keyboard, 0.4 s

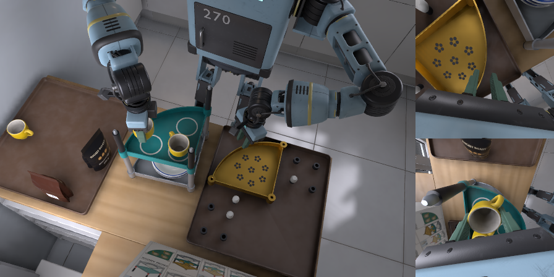R -140 811 464, 0 100 -1, -1 1 100, 60. L 171 989 525, -11 99 -7, -45 2 89, 26. Base. Camera 1931, 4 88 47, 100 -5 0

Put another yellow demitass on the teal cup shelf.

R> d14 f26 s7 e8 x10
